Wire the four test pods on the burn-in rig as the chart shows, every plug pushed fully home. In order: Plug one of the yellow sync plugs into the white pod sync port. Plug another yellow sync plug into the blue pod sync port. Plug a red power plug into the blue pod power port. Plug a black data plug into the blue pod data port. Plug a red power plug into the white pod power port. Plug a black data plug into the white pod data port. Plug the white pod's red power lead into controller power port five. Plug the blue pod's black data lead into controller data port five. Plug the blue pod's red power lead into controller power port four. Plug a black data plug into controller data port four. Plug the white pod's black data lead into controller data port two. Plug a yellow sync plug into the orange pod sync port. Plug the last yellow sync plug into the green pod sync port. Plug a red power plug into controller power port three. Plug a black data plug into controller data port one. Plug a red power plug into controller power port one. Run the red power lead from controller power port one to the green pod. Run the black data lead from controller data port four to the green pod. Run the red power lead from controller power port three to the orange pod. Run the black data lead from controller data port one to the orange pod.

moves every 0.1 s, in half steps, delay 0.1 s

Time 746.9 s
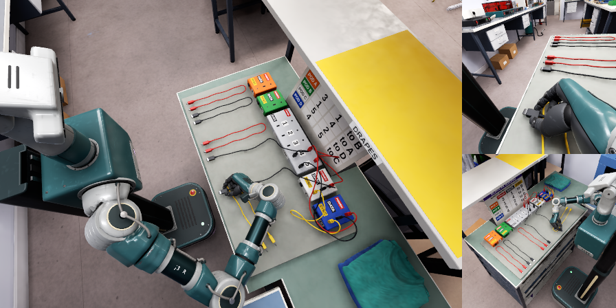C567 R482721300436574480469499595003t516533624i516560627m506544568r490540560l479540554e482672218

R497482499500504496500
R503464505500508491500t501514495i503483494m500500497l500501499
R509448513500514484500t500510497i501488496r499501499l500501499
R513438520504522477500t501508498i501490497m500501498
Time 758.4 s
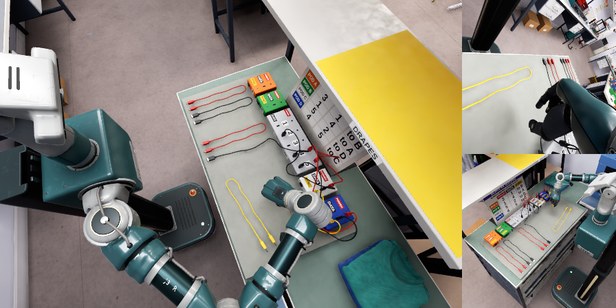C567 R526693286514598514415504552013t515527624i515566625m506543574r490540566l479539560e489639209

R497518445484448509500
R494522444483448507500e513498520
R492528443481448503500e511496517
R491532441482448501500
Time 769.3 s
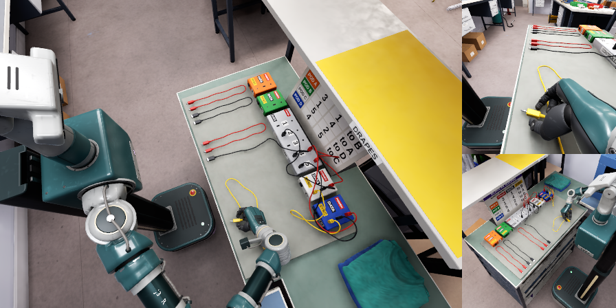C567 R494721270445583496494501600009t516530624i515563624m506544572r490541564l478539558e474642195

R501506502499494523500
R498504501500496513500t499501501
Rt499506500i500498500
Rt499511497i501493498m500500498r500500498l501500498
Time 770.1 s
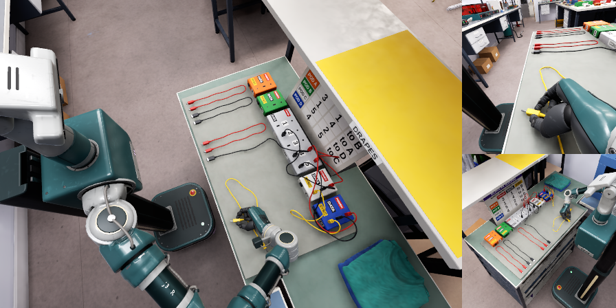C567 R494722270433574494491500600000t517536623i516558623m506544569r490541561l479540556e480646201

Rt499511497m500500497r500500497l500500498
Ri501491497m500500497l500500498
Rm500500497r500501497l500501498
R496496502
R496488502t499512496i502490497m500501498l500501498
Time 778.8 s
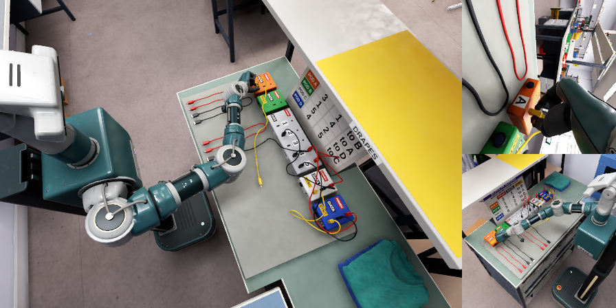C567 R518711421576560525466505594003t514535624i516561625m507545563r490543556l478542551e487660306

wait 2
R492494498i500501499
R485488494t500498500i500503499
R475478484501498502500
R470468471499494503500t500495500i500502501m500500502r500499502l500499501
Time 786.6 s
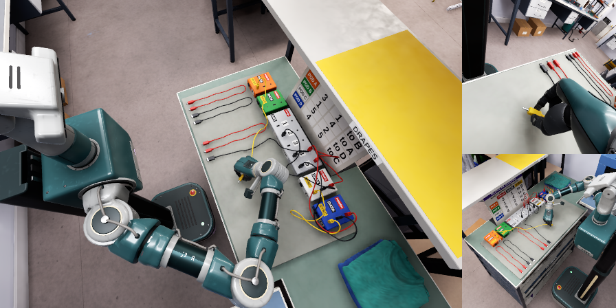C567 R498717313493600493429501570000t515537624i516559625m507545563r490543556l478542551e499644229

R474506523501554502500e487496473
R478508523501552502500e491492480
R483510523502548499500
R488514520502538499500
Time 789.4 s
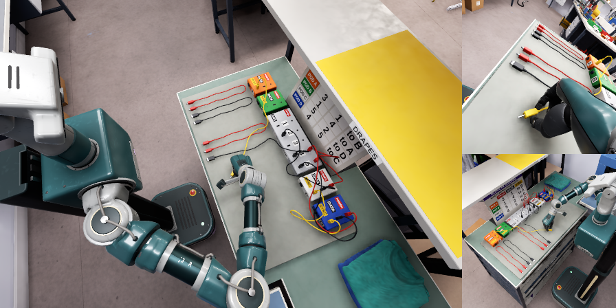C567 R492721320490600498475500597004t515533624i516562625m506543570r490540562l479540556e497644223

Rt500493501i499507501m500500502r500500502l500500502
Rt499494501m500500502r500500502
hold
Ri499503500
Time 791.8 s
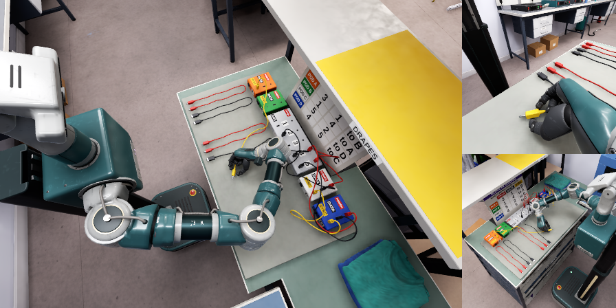C567 R491721321461580454424500565012t515528624i515566625m506544574r490540566l479539559e504653259

hold
hold
R496502500500496500500
R493502499502490499500
R491502500502484499500
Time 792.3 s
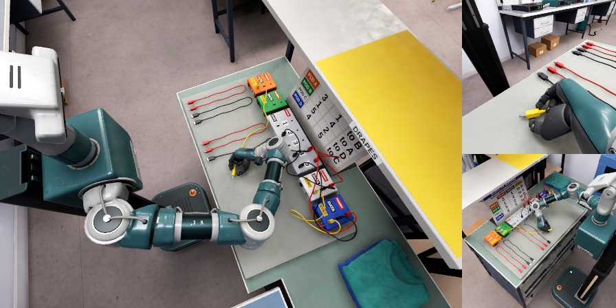C567 R491721321461580453423500564012t515528624i515566626m506544574r490540566l479539559e504653260

R489504501502480499500e500496525
R491506500502480499500
R493506499502486499500
hold
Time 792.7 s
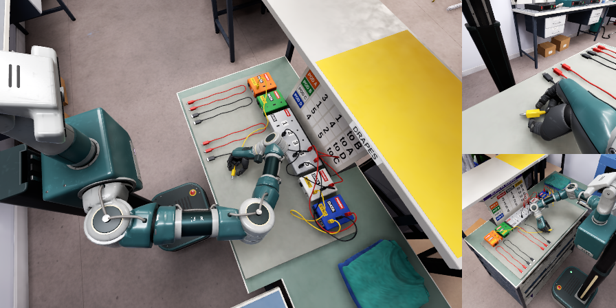C567 R490721321468581450416500554013t516527625i515566625m506543574r490540566l479539559e504652264

R495506498t498506500i500496500
hold
R495506498499498498500t498507499i500495500
Rt498509499i500494500
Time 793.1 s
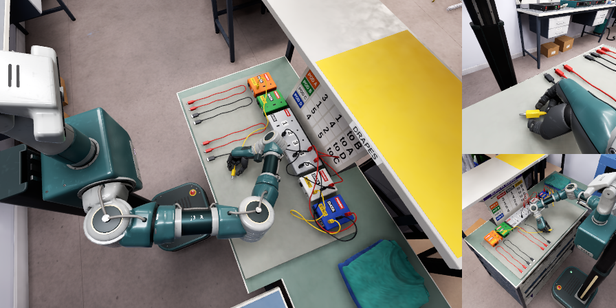C567 R490721321470581450414500552012t517527625i515564626m506543574r490540566l479539559e504652265

Ri501495500
Rt499506500i501494500
Rt499501499i501493499
R498508496t499504499i500495499
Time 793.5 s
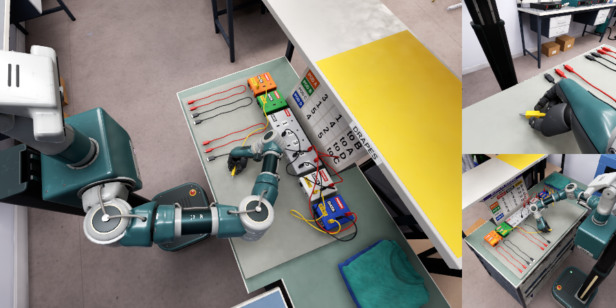C567 R490721321470581449414500551004t516532625i516559626m506543574r490540566l479539559e504652265

Rt499510497i501490496m500500498r500500498l500500499
Rt500517495i502485494m500500497r500500497l501500497
Rt501517494i503483493m500500497
Rm500500497r500500497l501501497
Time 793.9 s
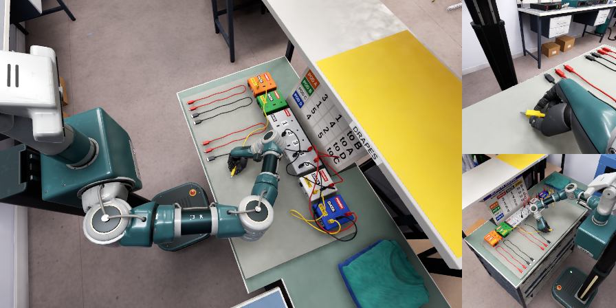C567 R490721321470581449414500551001t516534625i516557626m506544572r490540564l479539558e504652265

Rm500500497r500500497
Rm500500497r500500497l500500498
Rt500516495m500500497r500500497l500500498
R498502496
R498494496502502499500m500500497r500501497l500501498
R495480498509504495500
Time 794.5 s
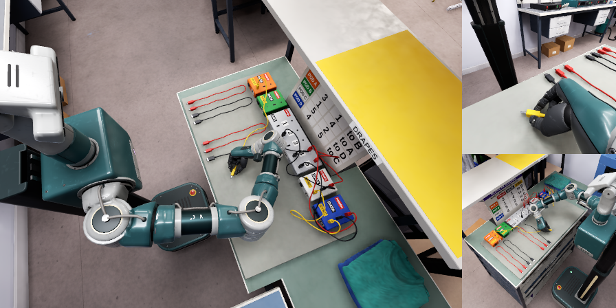C567 R490721321470581449414500551000t516535624i516557625m507544567r491540559l479540554e504652265

R489458504515508490500t500514495i502487495m500500497l500501498
R479440511523512483500t500509497i501492497r499501499
R471428518530518479500t500508498i501493498m500501498e504454427
R466420521537520475500t501510497i501492497r499502499e499450419
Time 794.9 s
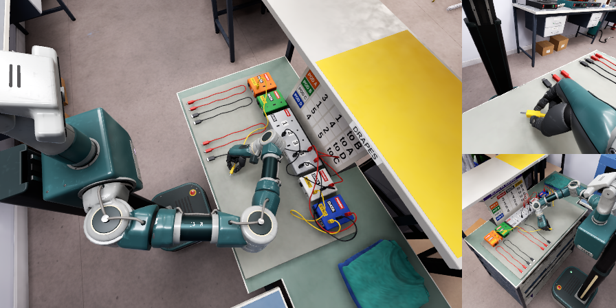C567 R488714322473587459417501555001t515534624i516557625m507544564r490541557l478541551e505647256

R462416526540522473500t501511497i502490497e494452421
R456416533540522473500t501513496i502488496
R453416544538522473500t501514495i502487495
R452416558534520470500t502516494i502485494
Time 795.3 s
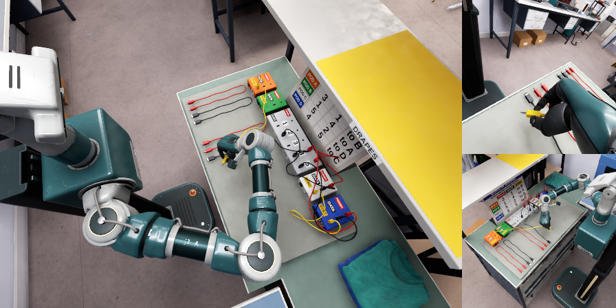C567 R482698328487598488426499567001t515535625i516557626m507545563r490543556l478541551e504637241

R450416571531520469500t502514495i503487495
R448414581529520470500t502512496i502489496e508434535
R448414583529520470500t501514495i502487495e507426551
R452420583529520470500t501516495i501485495e504428562
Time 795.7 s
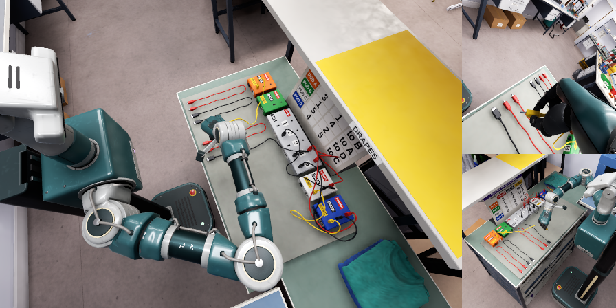C567 R473680343509599511436497577001t516535624i517557625m507545563r490543556l478541551e505626242

R464430584528520469500i502485494
R487450585527520470500
R517474586525520470500
R548502583523520471500
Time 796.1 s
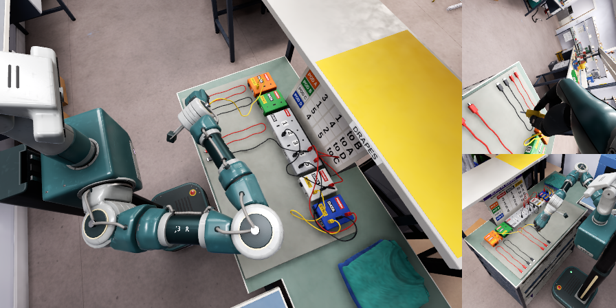C567 R467665361532591527446494584001t516535624i516556625m507545563r490543556l478541551e505613257

R574526581520518471500
R590542574517516473500
R598550563513514477500e504558528
R600554550511512483500e501556518
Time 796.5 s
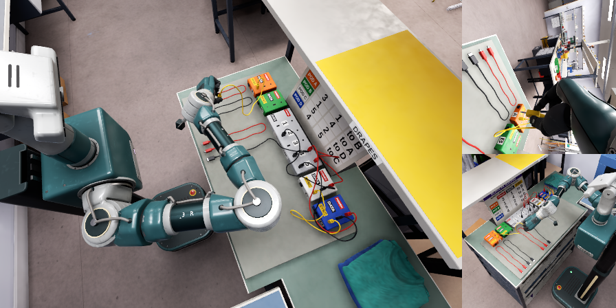C567 R481668378553578534455491589001t516534624i516556625m507545563r490543556l478541551e506621268

R603558539508510486500e503554505
R606562531507508487500
R607562528505508488500t502517494
R598568526505506488500
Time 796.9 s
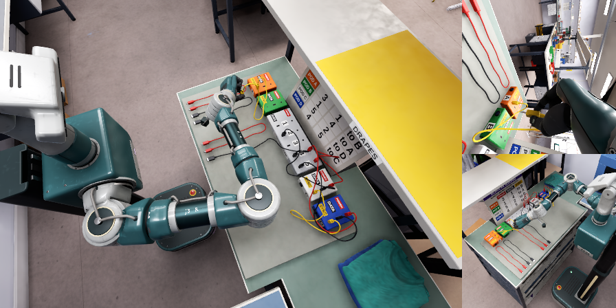C567 R502678387563570535460490591001t516534624i516556625m507545563r490543556l478541551e506631271

R591566525505506488500
R576568522503506489500
R558568518502506492500
R541562512503506494500e488552516
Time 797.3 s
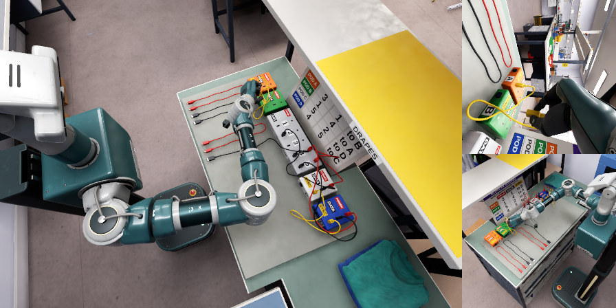C567 R521692393569564534463490592001t516535624i516556625m507545563r490543556l478541551e505642274

R527552508502504495500e488546511
R517538507t502514495i502488495e490534510
R509524504t501509497i501492497e493520508
Rt501508498i501494498e497508504
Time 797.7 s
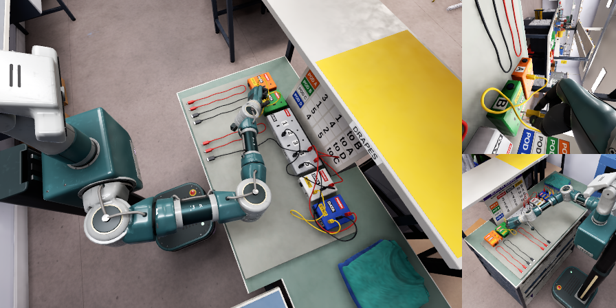C567 R527702395572561533465490593001t516535624i516556625m507545563r490543556l478541551e503651277

R500504500502500499500m500500501
Rr500500501l500500501
hold
hold
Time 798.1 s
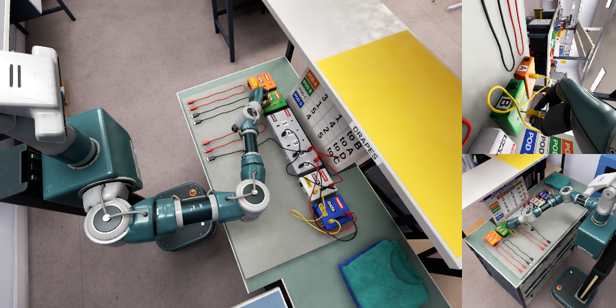C567 R528704395572560534465489593002t517534625i516557625m507545563r490543556l478541551e502653277

hold
R496500502499510498500
R496500505497518499500
R493502508497530499500i501492498e487518530
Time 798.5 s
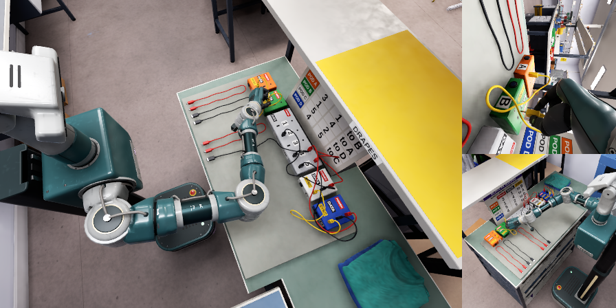C567 R528704395574560530469490595002t517534625i516557625m507545564r490543557l478541552e502654277

R498500508499540498500i501493498e481522545
R496502509498546496500i501492497
R496502509496548497500t501510497i502490497r500500499
R498504508497548499500t501512496i502489496l501500499
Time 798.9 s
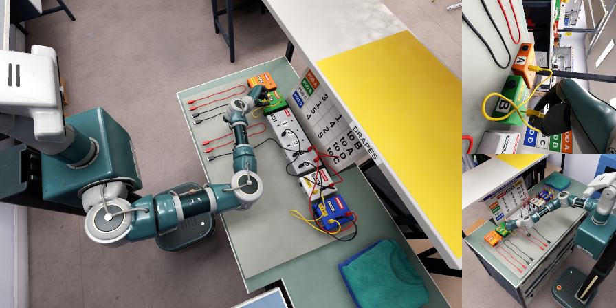C567 R528704396580560508496491600001t517535625i516557625m507545564r490543557l478541552e498658285

R498508508499546498500t501513496i502487496m500500499
R498508505499538498500t501515495i502486495
R497506504499526498500t501516494i503484494
Rt501514495i502487495
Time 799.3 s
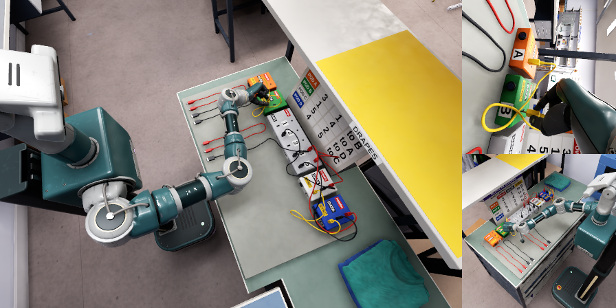C567 R528706396579560484526493596001t517535624i516557626m507545563r490543556l478541551e491662298

R499500498500504500500t500509497i501491497r500501499l500501500
Rt500507498i501493498
Ri501493498m500500501r500500501l500500501
hold
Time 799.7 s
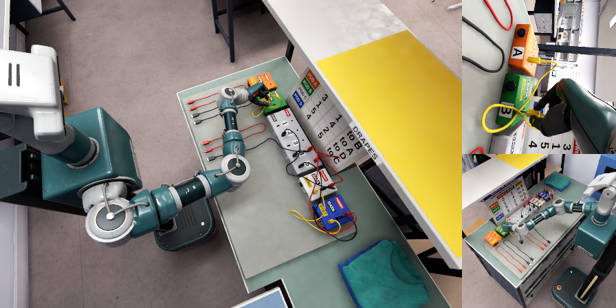C567 R528706396578560481529493595002t516534624i516557626m507545563r490543556l478542551e490663300

R495500496
R495500491
R497500486
R496500484
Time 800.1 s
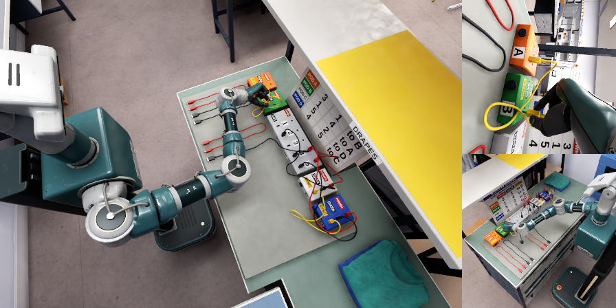C567 R528706395578560481529492595002t516534624i516557626m507545564r490543557l478542552e490663299

R495500487
R496498493
R499498503
R501498511
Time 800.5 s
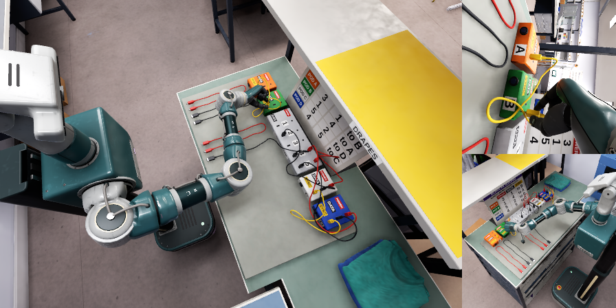C567 R528706393578560481529492595002t516534624i516557626m507545564r490543557l478542552e491664297

R501498515
R500498513
hold
hold
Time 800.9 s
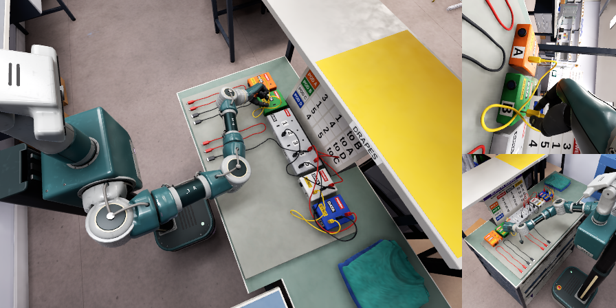C567 R528706396578560481529493595002t516534624i516557626m507545564r490543557l478542552e490663299

hold
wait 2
R499500498e503494501
hold
R499498498
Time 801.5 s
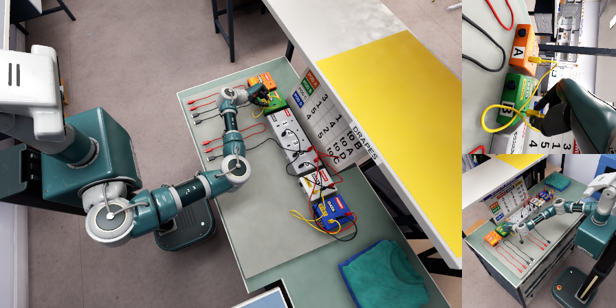C567 R528706395578560481529493595002t516534624i516557626m507545564r490543557l478542552e490663299

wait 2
R497500499
R498504501
R498506501503500501500
R497506499
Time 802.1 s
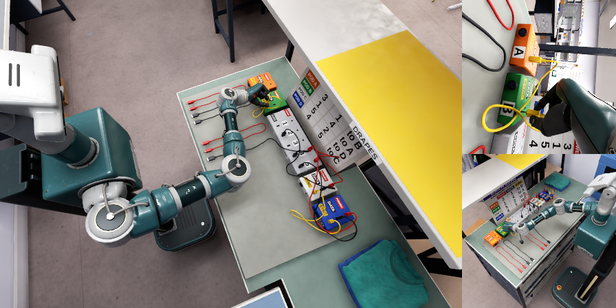C567 R528706396578560481529492595002t516534624i516557626m507545564r490543557l478542552e490663299

R499502498500500500500
hold
R497500499
R497500499
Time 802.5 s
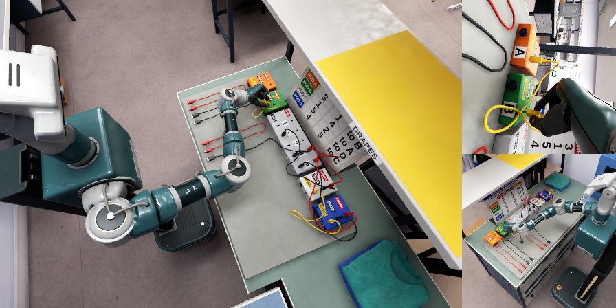C567 R528707396578560482529492595002t516534624i516557626m507545564r490543557l478542552e490663299

hold
Rt500509498i501490497m500500501
R497504499t501514496i503486495
R496508497t501515495i503485494m500500499r500500499
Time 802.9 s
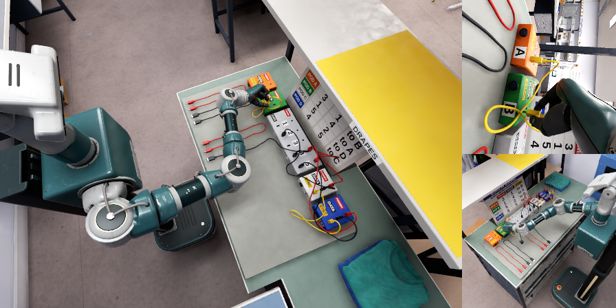C567 R528707395578560482529492595001t516534625i516557626m507545564r490543557l478542552e490663299

R498514496t501516495i502484494l500500499
R498518496t502518494i503482493
R500518496t503521492i504479491
R498516496t503523491i504475489
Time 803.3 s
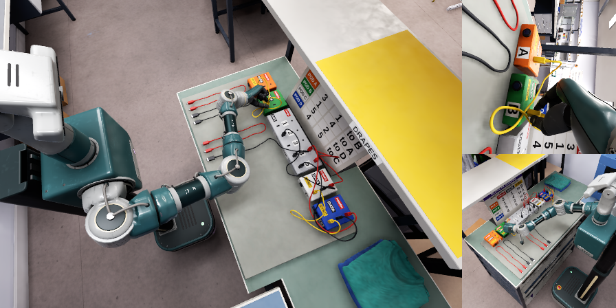C567 R528709395578560482529492595000t514536624i518557626m507545563r490543556l478542551e490664299

R500512496t506525489i503472486
Rt508528487i505469484
Rt508529487i506468483
Rt506530486
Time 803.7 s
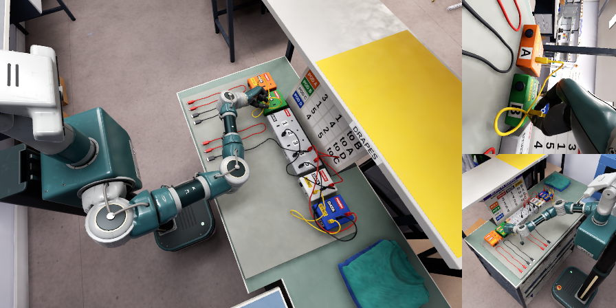C567 R528710395578560482529492595000t513537624i516557626m507545563r490543556l478542551e489665299

hold
hold
hold
R500506496
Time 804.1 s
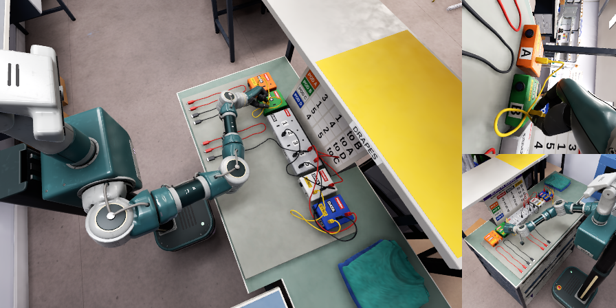C567 R528710395578560482528492595000t512537624i516557626m507545563r490543556l478542551e489665299

R500508496t507531485i506467482
R502512495
R502514495
hold
R502516495
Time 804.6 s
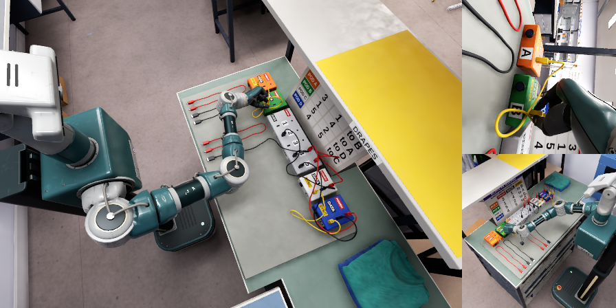C567 R528710395578559482528491595000t511538623i516557626m507545563r490543556l478542551e489665299

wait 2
R501516493
hold
R502518492
R502520492
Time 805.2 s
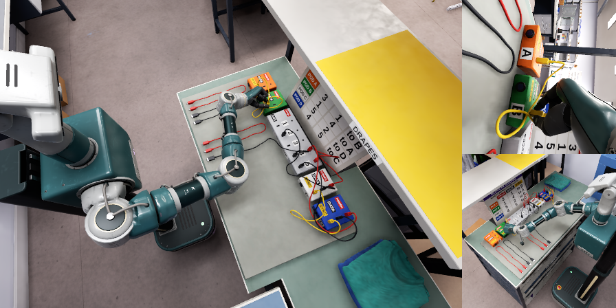C567 R528711395579559482528491596000t510538623i516558626m507545563r490543556l478542551e489665299

R501520490
R501520490
hold
hold
R504520491t510530485i507465481
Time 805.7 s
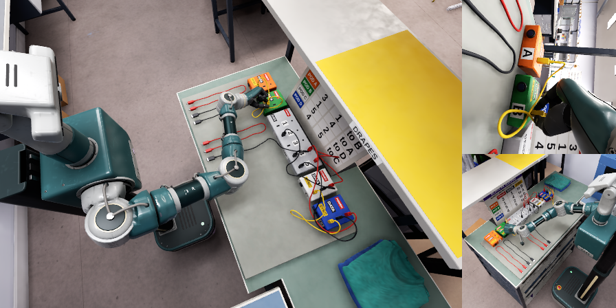C567 R528711395579559483528491596000t509539623i516558626m507545563r490543556l478542551e489666299

Rt510531485i507464480
R504520491
R503516489
hold
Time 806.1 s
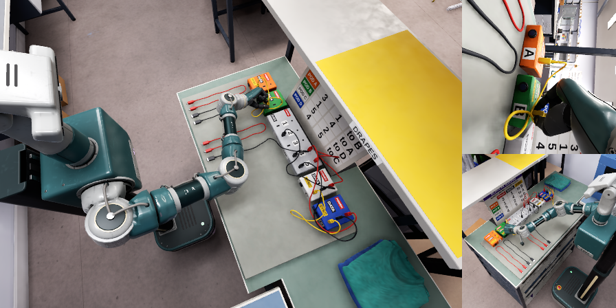C567 R528712395579559483528491596000t509539623i516558626m507545563r490543556l478542551e489666299

hold
R504518491
R503518489
R503520489
hold
R505520488
hold
